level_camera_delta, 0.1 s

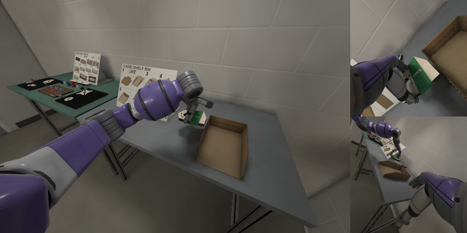R 458 295 28, -12 94 33, -31 -35 89, 96, tips 15 -12 123, 22 106 124, 4 107 126, -12 107 122. L 69 329 460, -18 98 11, -44 1 -90, 78, tips 15 -4 125, 21 -96 125, 4 -96 125, -13 -90 121. Base. Head 26 36. Camera 1302, 0 59 81, 100 0 0

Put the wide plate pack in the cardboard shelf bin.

R500500500500500500500t500500500i500500500m500500500r500500500 L555495485500502499486t501466497i500520501m500511499r500501500 B500500500 E499500
